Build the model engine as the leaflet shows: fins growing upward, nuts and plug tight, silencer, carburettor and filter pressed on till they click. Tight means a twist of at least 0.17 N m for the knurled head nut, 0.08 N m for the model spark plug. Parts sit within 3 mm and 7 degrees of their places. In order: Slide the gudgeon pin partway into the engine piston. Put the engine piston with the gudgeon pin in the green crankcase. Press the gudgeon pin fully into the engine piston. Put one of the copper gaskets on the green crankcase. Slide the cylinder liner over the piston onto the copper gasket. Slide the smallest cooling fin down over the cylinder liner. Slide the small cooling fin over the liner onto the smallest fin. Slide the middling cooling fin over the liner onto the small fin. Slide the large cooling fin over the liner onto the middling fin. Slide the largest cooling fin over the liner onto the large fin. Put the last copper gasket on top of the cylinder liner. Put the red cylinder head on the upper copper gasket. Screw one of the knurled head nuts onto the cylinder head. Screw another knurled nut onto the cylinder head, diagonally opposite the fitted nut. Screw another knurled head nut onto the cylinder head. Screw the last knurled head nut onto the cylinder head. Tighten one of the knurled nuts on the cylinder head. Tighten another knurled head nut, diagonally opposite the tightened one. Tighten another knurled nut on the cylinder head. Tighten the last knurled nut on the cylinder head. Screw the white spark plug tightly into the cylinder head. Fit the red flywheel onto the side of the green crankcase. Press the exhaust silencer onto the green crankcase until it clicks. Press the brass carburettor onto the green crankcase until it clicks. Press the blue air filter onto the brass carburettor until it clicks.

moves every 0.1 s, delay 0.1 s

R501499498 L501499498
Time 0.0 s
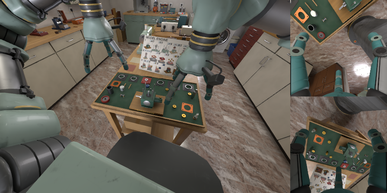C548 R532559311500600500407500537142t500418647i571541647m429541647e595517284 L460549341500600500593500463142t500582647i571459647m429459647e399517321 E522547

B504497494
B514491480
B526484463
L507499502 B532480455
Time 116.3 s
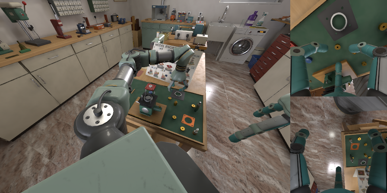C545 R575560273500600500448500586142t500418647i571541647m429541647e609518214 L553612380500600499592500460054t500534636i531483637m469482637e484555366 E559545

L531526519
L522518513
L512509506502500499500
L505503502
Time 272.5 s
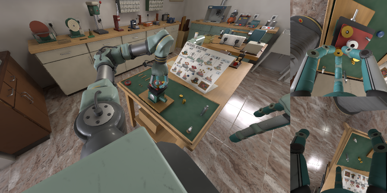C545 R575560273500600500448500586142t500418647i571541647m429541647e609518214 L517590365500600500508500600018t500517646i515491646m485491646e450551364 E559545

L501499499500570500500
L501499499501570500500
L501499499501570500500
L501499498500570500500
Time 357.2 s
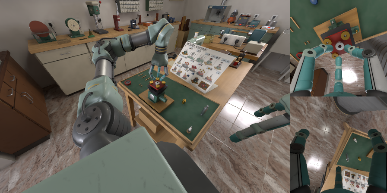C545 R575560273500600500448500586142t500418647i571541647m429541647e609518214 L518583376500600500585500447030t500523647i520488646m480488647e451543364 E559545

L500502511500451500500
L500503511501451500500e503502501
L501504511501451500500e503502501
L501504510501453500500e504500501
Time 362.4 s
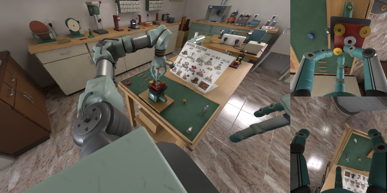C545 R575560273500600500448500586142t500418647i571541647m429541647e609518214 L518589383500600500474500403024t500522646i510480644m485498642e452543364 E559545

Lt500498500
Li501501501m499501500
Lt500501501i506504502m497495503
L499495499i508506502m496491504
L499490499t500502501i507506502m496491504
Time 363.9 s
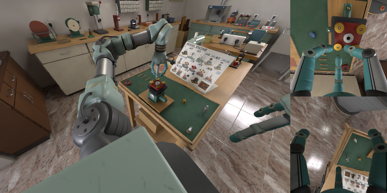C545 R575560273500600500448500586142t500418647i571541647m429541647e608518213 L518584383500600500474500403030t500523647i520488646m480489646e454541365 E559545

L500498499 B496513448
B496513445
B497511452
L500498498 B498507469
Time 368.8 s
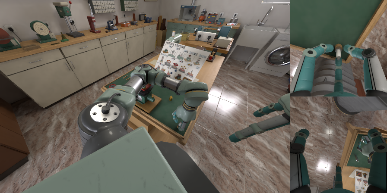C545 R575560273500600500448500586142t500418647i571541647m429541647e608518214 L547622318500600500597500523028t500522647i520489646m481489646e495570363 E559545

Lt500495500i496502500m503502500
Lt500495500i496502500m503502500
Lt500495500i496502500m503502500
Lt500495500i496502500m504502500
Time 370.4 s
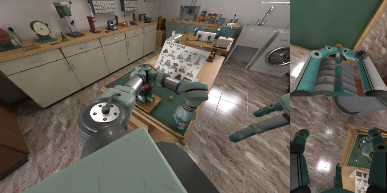C545 R575560273500600500448500586142t500418647i571541647m429541647e608518214 L547622318500600500597500523007t500509646i510495646m488493646e495570363 E559545

L499485500500499500500
L495480504500491500500
L490480509500480500500
L484480515500469500500
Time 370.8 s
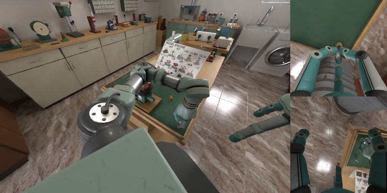C545 R575560273500600500448500586142t500418647i571541647m429541647e608518214 L547618319500600500596500528007t500509646i510495646m488493646e494568363 E559545

L480480519500462500500
L477479521500459500500
L477479522500457500500
L477478522500457501500
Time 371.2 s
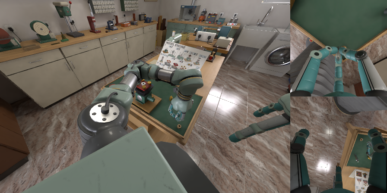C545 R575560273500600500448500586142t500418647i571541647m429541647e608518214 L540612325500600499576500565007t500509646i510494646m488493646e486566365 E559545

L477478522500456501500i492504496m509506495
L477478522500457501500t500492496i491504495m510507494
L477479522501457500500t500493497i492504496m509506495
L477479522501457500500t500493496i491504495m510507494
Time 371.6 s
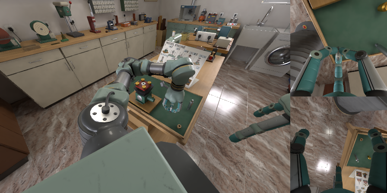C545 R575560273500600500448500586142t500418647i571541647m429541647e608518214 L533605333500600499534501594006t500509646i510494646m488493646e475564367 E559545

L477479522500457501500t500494497i493503496m508505496
L477478522500457501500
L477478522500457501500i493504496
L478478522501457500500
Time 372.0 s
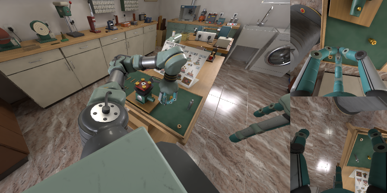C545 R575560273500600500448500586142t500418647i571541647m429541647e609518214 L524597342500600500479500598007t500509646i510494646m488493646e463560366 E559545

L478478522501456500500
L477478522500457500500
L477478522500457500500
L477479522500457500500
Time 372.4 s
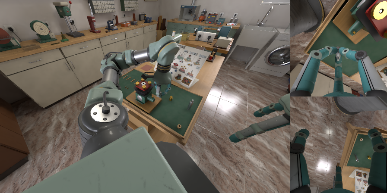C545 R575560273500600500448500586142t500418647i571541647m429541647e609518214 L518591349500600500439500579007t500509646i510494646m488493646e456558365 E559545

L477479522500457500500
Re500501501 L477479522500457500500e477486494
L477478522500457500500e479486494
L478480520500459501500e482489493
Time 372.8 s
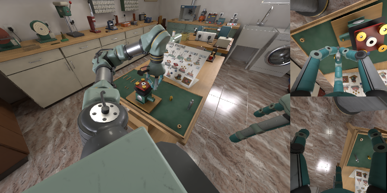C545 R575560273500600500448500586142t500418647i571541647m429541647e609518214 L510584357500600499408501540007t500509646i510494646m488493646e447554363 E559545

L479483519501462501500e485492494
L480487518501463501500e486494494
L480490519501462500500e484495494
L479496520500460500500
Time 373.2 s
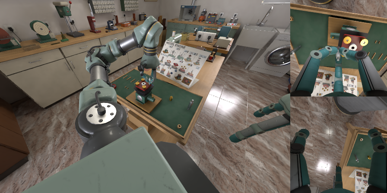C545 R575560273500600500448500586142t500418647i571541647m429541647e609518214 L503579364500600500400500495007t500509646i510494646m488493646e441550361 E559545

L478500520500459500500
L480504518500463500500
L484504515501470500500
L490503509501482500500i493503496m509506495
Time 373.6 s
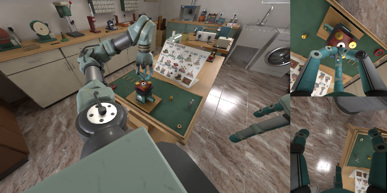C545 R575560273500600500448500586142t500418647i571541647m429541647e609518214 L496580371500600500415500448007t500509646i510494646m488493646e433549358 E559545

hold
hold
hold
L500502496501500500500
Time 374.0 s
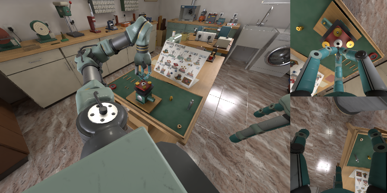C545 R575560273500600500448500586142t500418647i571541647m429541647e609518214 L495581373500600500419500442007t500509646i510494646m488493646e432549357 E559545

L501506494502500500500t499495498i493503497
L501509494
L501510495502500500500
L500509497
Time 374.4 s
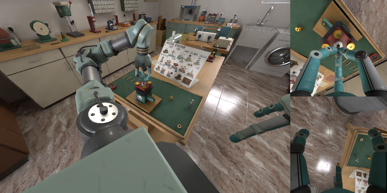C545 R575560273500600500448500586142t500418647i571541647m429541647e609518214 L495583372500600502419501442007t500509647i510494646m488493646e431549357 E559545

L500508498
hold
hold
hold
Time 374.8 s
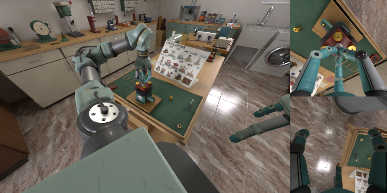C545 R575560273500600500448500586142t500418647i571541647m429541647e609518214 L495586372500600503419502442007t500509647i509494646m488493646e430549356 E559545

Lt499493497i492504496m511506494
Lt499492496i491505495m512507493
Lt499492496
L500499498500512500500t499492496
L499499499500533501500t499492496
L499499499500554502500
L500499499500565502500
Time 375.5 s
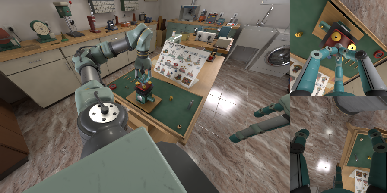C545 R575560273500600500448500586142t500418647i571541647m429541647e609518214 L495586372500600503405501468006t500509647i509494646m488494646e430549356 E559545

L500499499500568502500
L500499499500569501500
L501499499500569502500
L501499498500569502500
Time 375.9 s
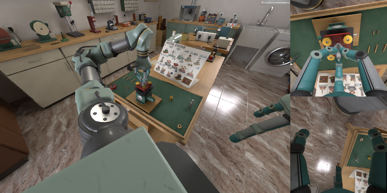C545 R575560273500600500448500586142t500418647i571541647m429541647e609518214 L495586372500600503410499544006t500510647i509494646m488494646e430549356 E559545

L501499498500569502500t499492496m513505494
L501499498500570502500t499491495i492505495m513504493
L501499497500570502500t499491495
L501499497500570502500t499491495
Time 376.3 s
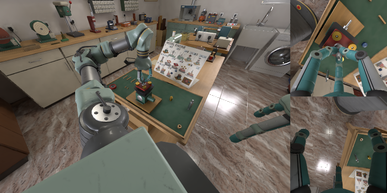C545 R575560273500600500448500586142t500418647i571541647m429541647e609518214 L495586372499600503460497592006t500510647i509495646m488495646e431549356 E559545

L501499497500569502500t499491496
L501499497499569502500t499490495m512504494
L501499496499569502500t499490495
L501499496499569502500t499490495
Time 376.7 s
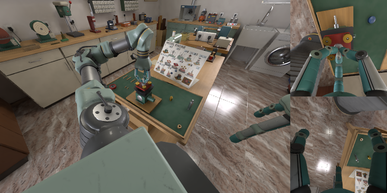C545 R575560273500600500448500586142t500418647i571541647m429541647e609518213 L496586372499600503538497593006t500510647i510495646m489495645e431549356 E559545

L500499496500569501500t499490495
L500499496500569501500t499490495
L500499496500570502500t499491496
L500499496500570502500t499491496
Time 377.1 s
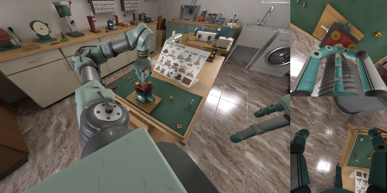C545 R575560273500600500448500586142t500418647i571541647m429541647e609518213 L496586372500600503593499538006t500510646i511495646m490494645e430549356 E559545

L499499496499569502500
L499499496499569502500
L498499496500569502500
L499499496500569502500t499492496i489504495m510507495
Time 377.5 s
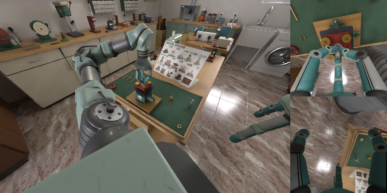C545 R575560273500600500448500586142t500418647i571541647m429541647e609518214 L496586372500600503587501451006t500509646i511495646m490492645e430549356 E559545

L498499497500569502500
L498500497500569502500
L498500498500569502500
L498500498500569502500
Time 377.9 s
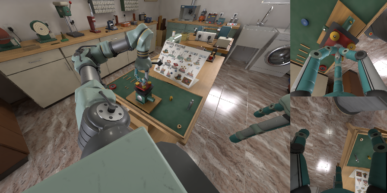C545 R575560273500600500448500586142t500418647i571541647m429541647e609518214 L496586372500600503525503403006t500509646i511494646m490493646e430548356 E559545

L499500498500557502500t500496498i494503497m505504497
L499499498500536502500t500501500i501500500m501500500
L499500498500516501500t500502500i502499500m499499500
Lt500503500i503499500m498499500
